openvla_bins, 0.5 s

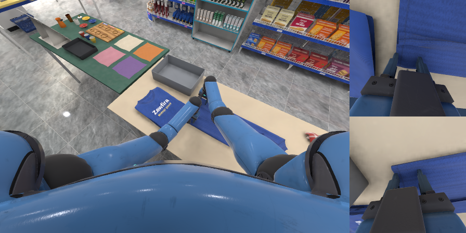R 234 -127 967, 0 47 88, 83 49 -26, 50. L 121 21 888, 0 46 89, 83 49 -26, 50. Base. Head 0 62. Camera 811, 0 -47 -88

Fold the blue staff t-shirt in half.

130 129 127 129 128 128 119 131 130 127 127 128 128 120 128 128 128 128 128
